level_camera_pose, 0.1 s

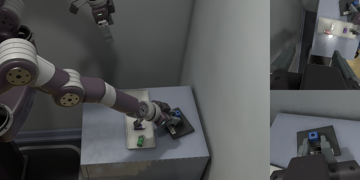R 165 946 683, 68 65 32, 42 1 -91, 29. L -87 671 877, 25 97 2, 7 0 -100, 94. Base. Camera 1006, 1 75 66, 100 -1 0
R541736421568565532542501409029 L478668469525597502507500400094 B500500500

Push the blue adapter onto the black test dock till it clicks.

R543735421569565532542500409029
